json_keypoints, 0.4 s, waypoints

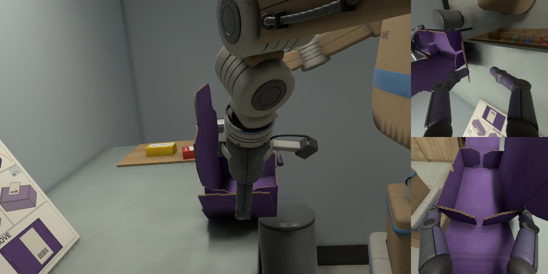R 403 -75 44, -15 83 -54, 98 18 0, 126, tips 0 -78 144, 0 81 143. L 325 278 113, 26 -53 -81, -13 81 -57, 40, tips 0 28 146, 0 -28 146. Base. Camera 175 809 344, 34 -91 -24, -94 -32 -11
{"right": {"points": [420.3, -174.6, 108.1, 330.9, -87.7, 43.5, 474.7, -61.9, 44.2], "thumb": [0.0, -78.0, 144.2], "index": [0.0, 81.2, 143.4]}, "left": {"points": [294.0, 341.6, 210.4, 321.1, 302.6, 96.3, 329.2, 254.3, 130.3], "thumb": [0.0, 28.5, 146.3], "index": [0.0, -27.8, 146.5]}, "base": [0.0, 0.0, 0.000]}

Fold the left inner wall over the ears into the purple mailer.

{"right": {"points": [421.1, -174.4, 107.6, 331.5, -87.4, 43.3, 475.3, -61.7, 43.7], "thumb": [0.0, -74.4, 145.8], "index": [0.0, 75.6, 146.0]}, "left": {"points": [305.5, 348.1, 157.0, 332.1, 314.9, 40.9, 340.9, 265.0, 72.6], "index": [0.0, -28.0, 146.5]}}
